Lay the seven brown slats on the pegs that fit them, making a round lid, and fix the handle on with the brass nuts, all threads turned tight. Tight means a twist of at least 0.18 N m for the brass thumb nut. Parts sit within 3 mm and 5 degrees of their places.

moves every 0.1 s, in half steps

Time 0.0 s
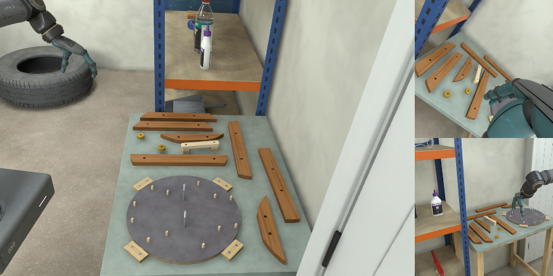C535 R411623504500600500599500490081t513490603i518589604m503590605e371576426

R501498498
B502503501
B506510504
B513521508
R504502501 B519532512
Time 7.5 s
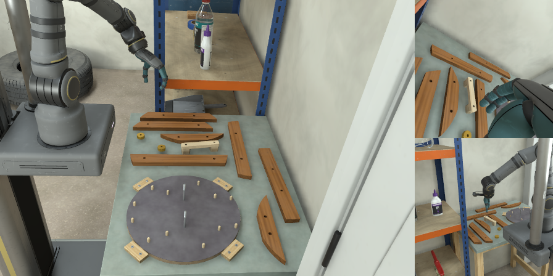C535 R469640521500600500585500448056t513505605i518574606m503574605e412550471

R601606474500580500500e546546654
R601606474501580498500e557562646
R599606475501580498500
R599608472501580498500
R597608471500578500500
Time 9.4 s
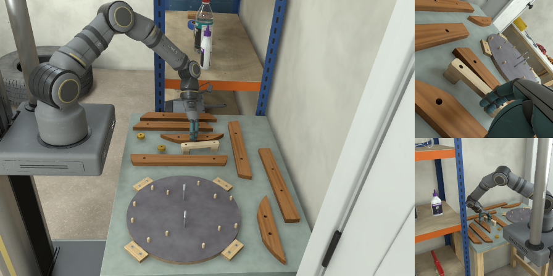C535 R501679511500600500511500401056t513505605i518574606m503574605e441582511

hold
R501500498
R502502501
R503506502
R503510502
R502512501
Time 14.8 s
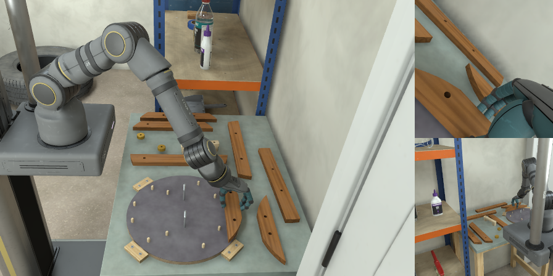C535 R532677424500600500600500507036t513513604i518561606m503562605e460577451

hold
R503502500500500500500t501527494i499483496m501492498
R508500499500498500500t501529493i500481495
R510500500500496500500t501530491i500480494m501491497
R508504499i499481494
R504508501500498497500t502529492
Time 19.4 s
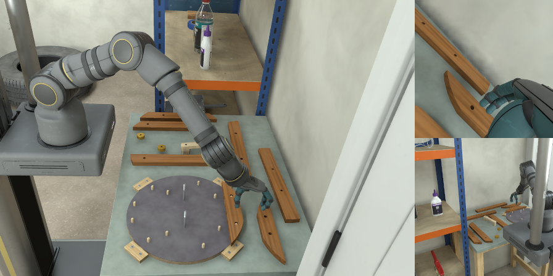C535 R545672419500600501600500507056t512504605i518574606m503573605e464584452

R581536463
R553546477
R528544486
R512530494
hold
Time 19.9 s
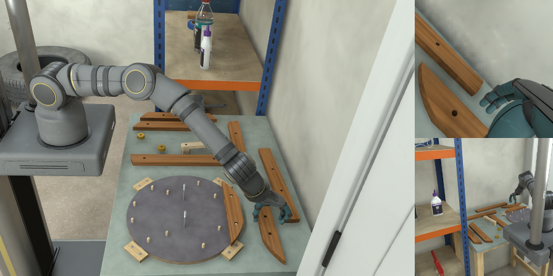C535 R556680414500600500600500507056t512505605i518574606m503573605e470601448

R501504498500500500500
hold
hold
R500500500
hold
R500506500
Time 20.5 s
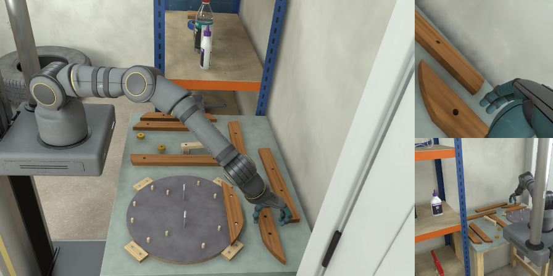C535 R556680414500600500600500507056t512505605i518574606m503573605e470602448

R500514500
R501522498
R501524498
R501518498
hold
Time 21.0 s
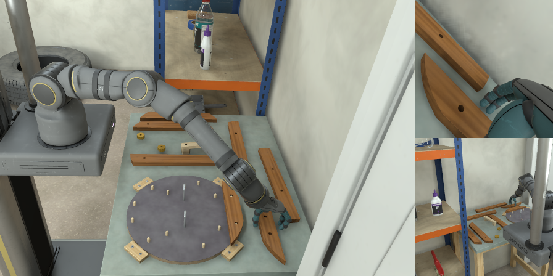C535 R556684414500600501600500507056t512505605i518574606m503573605e470604447

R500504500
hold
hold
Rt500504500i500495500m500494500
Rt500510500i500490500m500489500
Rt500511500i500489500m500488500
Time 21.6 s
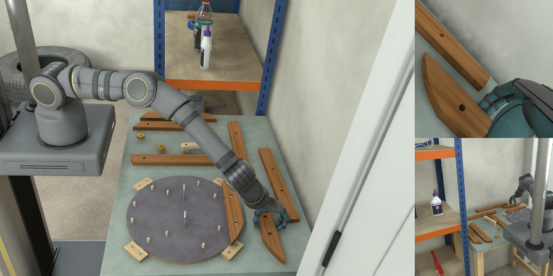C535 R556685414500600500600500507044t512510605i518568606m503566606e470605447

Rt500510500i500490500m500495500
Rt500498500
Rt501506499i500496499m501497499
Rt502522495i499487496m501491497
Rt504537488i499479493m501487496
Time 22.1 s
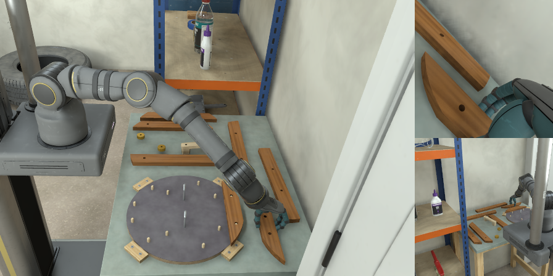C535 R556685414500600500600500507037t513513605i518562605m504563605e470605447

R497488500t504538486i499477492m500487495
R491468498t503539486i499475492m500485496
R473444499
R444428498500498500500t503537486
R412422500t503534489i500478494m501487496
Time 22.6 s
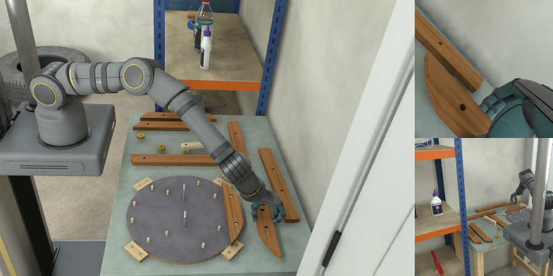C535 R551676414500600500600500507035t513514605i517562605m503562605e469597448

R382430503t502529491i501481495m501489496e437364510
R361442507t501525493i501484496m501490497
R352450510t501521495i500486497m500491498
R347456512t501519496i499488497m500492498
R346460514t501518496i499489498
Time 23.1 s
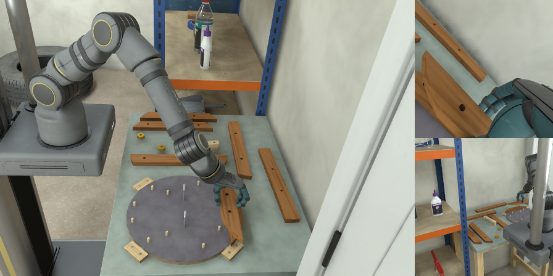C535 R524665415501600500600499508037t513513605i518562605m504562606e454571450

R345466512
R343474511t501523495i500486497m500491497
R343488511t502529492i499482495m500489496
R345504512t502533490i499479494m500487496
R347524512
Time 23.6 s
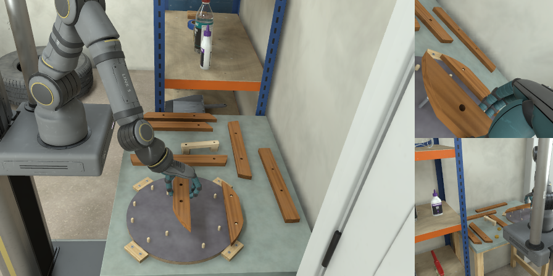C535 R497661417501600500600499508036t513513604i518562605m503562605e436557452

R350544512t503534489
R360558512t503533490
R373564511t503531491i500481495m500488497
R400560509502502501500t502529492i500482495m500489497
R430554507t502527493i499484496m500490497
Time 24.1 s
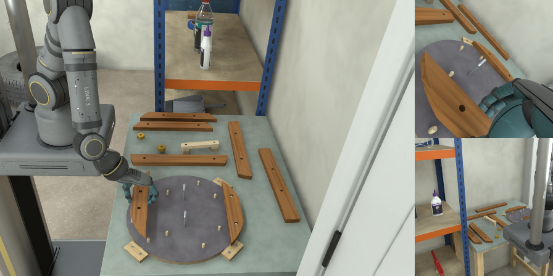C535 R468673419501600501600499507036t512513604i518561605m503562606e431556448

R459542504t502525494i499486496m501491497
Rt502523495i499487497
R494510501499500502500t502522495
R500502500
hold
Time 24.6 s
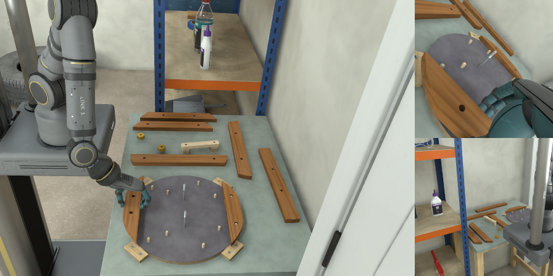C535 R464677420500600500600500507036t513513604i518562605m504562605e434558445

Rt502525494i500486496
Rt502527493i500484496m500490497
R504500498t502528493
R506502499i499483496
R506506499
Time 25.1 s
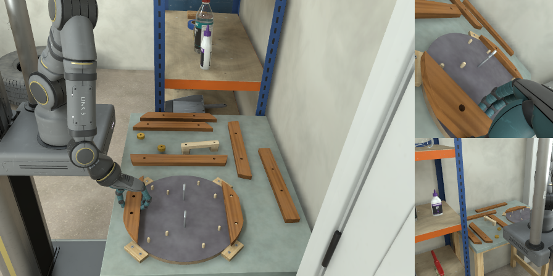C535 R464677419500600500600500507036t513513604i519562605m504562605e434558445

R503508500
R503510500
R501512498t502526494i499484496
R501512498
R500512500
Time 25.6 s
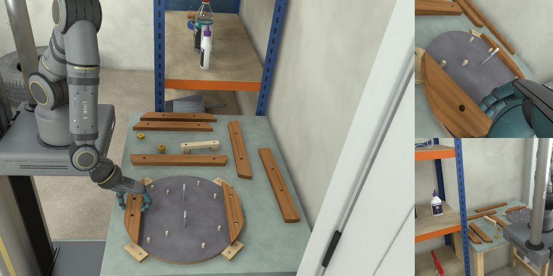C535 R465679419500600500600500507036t513513604i518562605m503562605e436560444

R500512500
R500512500
hold
hold
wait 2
R502502501t501513498i500492499m500495499
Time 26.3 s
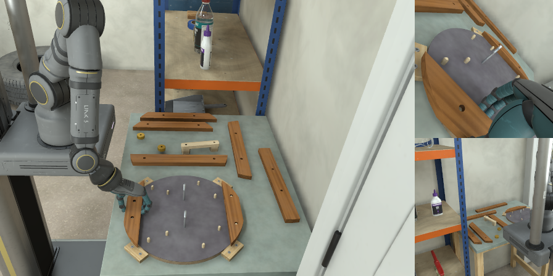C535 R465681419500600500600500507036t513513604i518562605m503562605e438562442

Rt500500499i500499500m500499500
Rt500499500i500501500m500501500
R501498498t500499500i500502500m500502500
Rt500499500i500502500m500503500
R503494500500498500500t500498500i500503500m500503500
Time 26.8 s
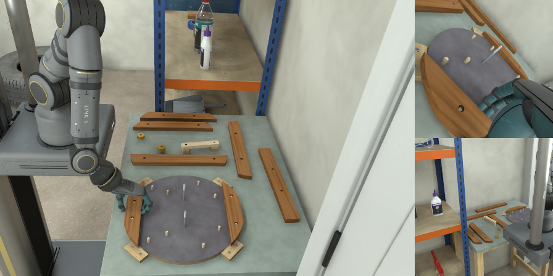C535 R465681419500600500600500507042t513510604i518564606m503565606e438562442

R508482506500494500500t500493500i500508500m500508500
R521468516500488500500i500509500m500509500
R539458538500478500500t500496500
R558456559500470500500
R574460584500468500500t500501500
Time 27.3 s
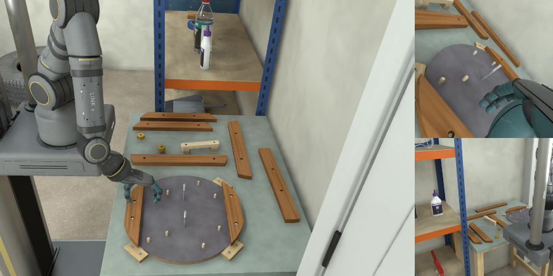C535 R471675425500600500598500519056t512504604i518573606m503574606e434558447

R581468602500472500500
R586478611500480500500
R589488614
R596496608501498498500
R601500605501504498500
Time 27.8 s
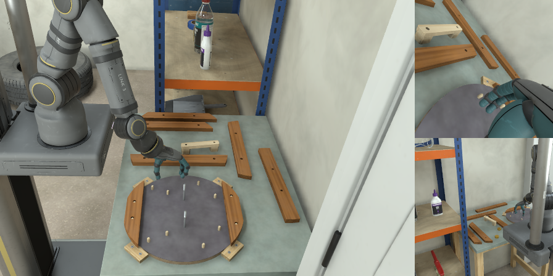C535 R489672447500600500596500529056t512505604i518573606m503574606e433555456

R602502603501508498500
R605504603501510498500
R605504603500512500500
R605504603500512500500
R604504602500512500500
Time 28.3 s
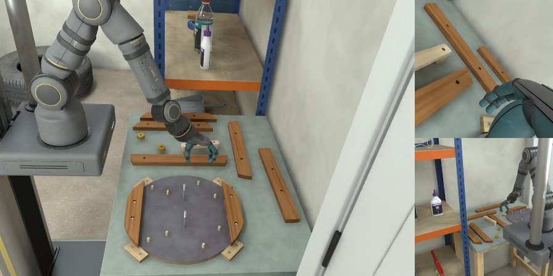C535 R507672465500600500597500523056t512505604i518573606m503574606e442559463

R604504602501512498500
R605506600501514498500
R604506602501514498500
R602508603501514498500
R598512602501514498500
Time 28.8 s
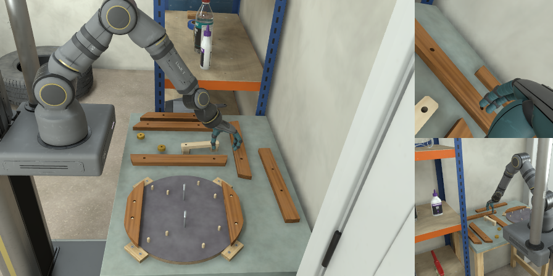C535 R530674488500600501599500513056t512505604i518573606m503574606e452567474

R588518600500512500500
R573524589498512499500
R552528567
R533530543500506497500
R516522522
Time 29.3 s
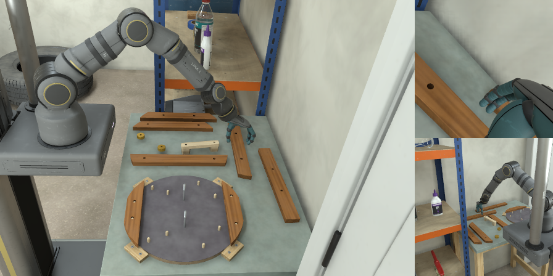C535 R542679503500600500600500506056t512505604i518573606m503574606e459579485

hold
hold
hold
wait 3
R501498496
hold
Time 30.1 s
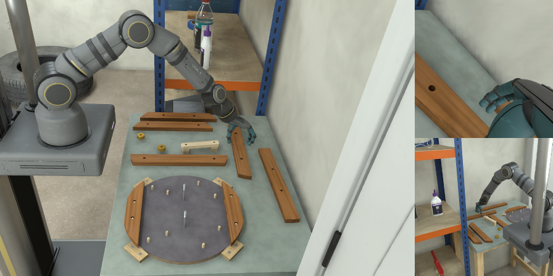C535 R543680504500600500600500506056t512505604i518573606m503574606e459581486

hold
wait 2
R501510498
R501518498
R501524498
R501522498
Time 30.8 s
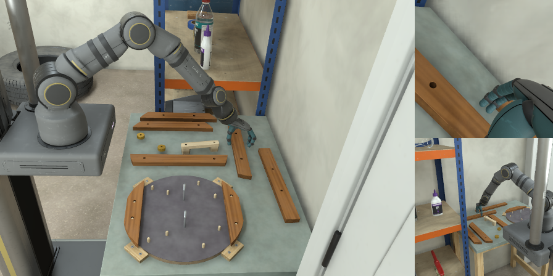C535 R543682503500600500600500506056t512505604i518573606m503574606e460582487

R500514500
R500508500
hold
hold
hold
Rt500506500i500496499m500494499
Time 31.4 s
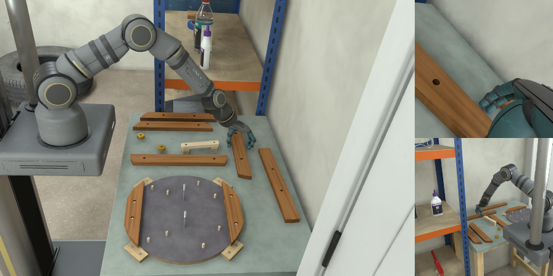C535 R543684504500600500600500506056t512505604i518573606m503574606e461584488

Rt500512500i500491499m500489499
Rt500512500i500489500m500488500
Rt500503500i500497500m500499500
Rt501514498i499492499m500497499
Rt503528492i499483496m500493497
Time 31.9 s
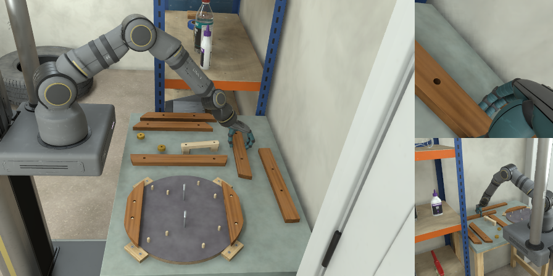C535 R543684504500600500600500506038t512515604i518565605m503566605e461584488

Rt504536487i499477494m500488497
hold
R498490493t504536486i499473492m501485496
R492474484
R479456464t503535486
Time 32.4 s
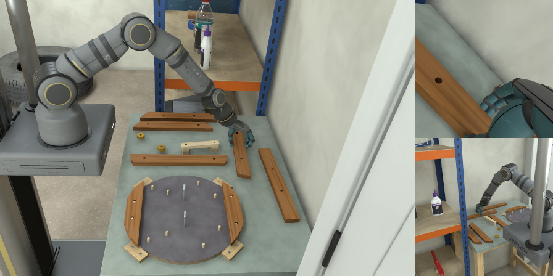C535 R542683502500600500600500506035t513516604i517564605m504565605e460583487

R463444439t503534487i500475493
R446438416t502532489i501477494m500488497
R430440397t502530490i501479495
R421444387t501528491i500480495m500489497
R413452383t502526492i499482496m500490498
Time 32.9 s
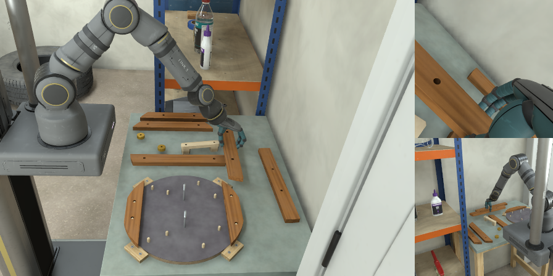C535 R531671485501600501600499506036t512516605i518564605m503565605e452569478

R410458381t501525493i499483496
R407462381t502524493m500491498
R407464381
R405466380e420458414
R407470378t502526493i499482496m500490498e417466424
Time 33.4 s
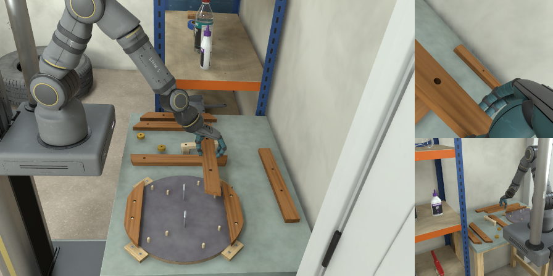C535 R512664461501600501600499506036t512516604i518564605m503565605e438557461

R407474378t502528492i499481495m500489497
R407480378t503528491i499480495
R405490380
R407506381i500481495
R414526382
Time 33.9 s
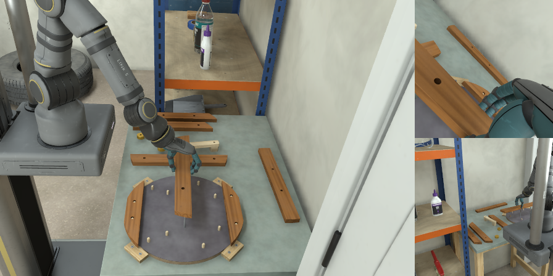C535 R494661437501600500600499506036t512515604i518564605m503564605e424553453

R433550391
R458572407
R482580431499498502500
R496572456
R501552476
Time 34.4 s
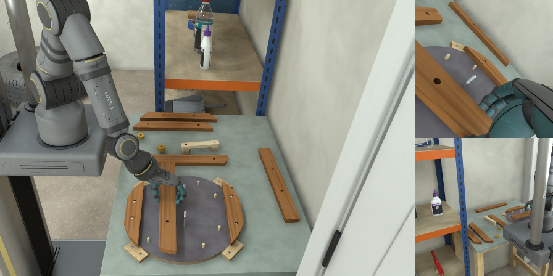C535 R487674422500600500600500507036t512515604i518564605m503564605e430558441

R502528491500500500500
hold
R502502501
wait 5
R502500501
hold
hold
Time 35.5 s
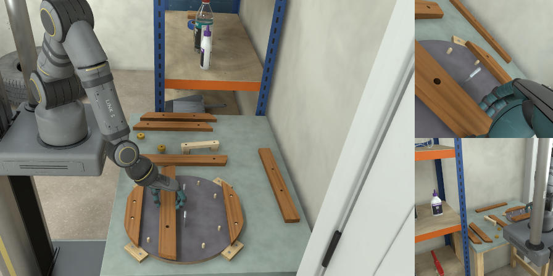C535 R487677421500600501600500507036t512515604i518564605m503564605e433561438

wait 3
R500500500
R500504500498502499500
R500508500
R500512500
R500512500
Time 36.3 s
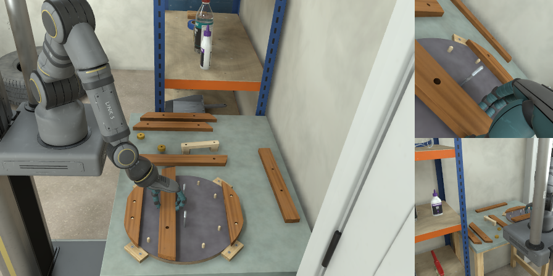C535 R487678421501600500600499506036t512515604i518564605m503564605e434561437

R500512500
R500512500498500499500
R500512500
R500512500
hold
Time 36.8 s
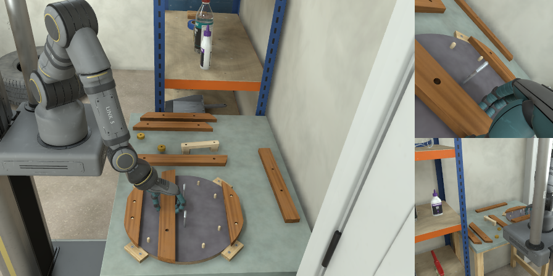C535 R487681421501600499600499506036t512515604i518564605m503564605e435563436

hold
R502500501
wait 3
R500500500t501515497i499490498m500495499
Rt500501500i500499500m500499500
Rt500499500i500501500m500501500
Rt500499500i500502500m500502500
R500498500t500499500i500502500m500502500
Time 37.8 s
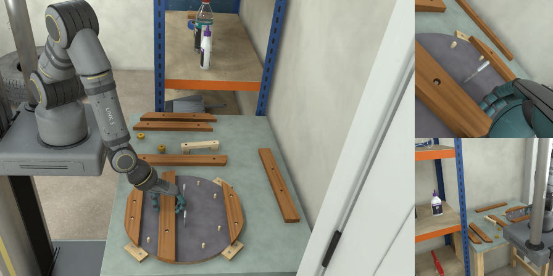C535 R487681421501600499600499506041t512513604i518566605m503566606e436563436

R500494500t500498500i500503500m500503500
R493482502500496500500t500491500i500508500m500508500
R484466508502490501500i500508500
R468452526500476500500t501494500i500505500m500505500
R456448547500462500500
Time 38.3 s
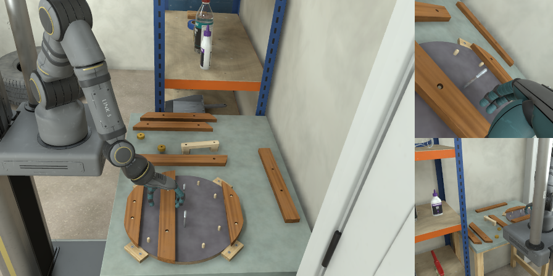C535 R484676423501600499599499513056t512505605i518574605m503574606e432560438

R461460584499448502500
R477474613500442503500
R495488635500438503500
R506496643502438501500
R511500644502438501500
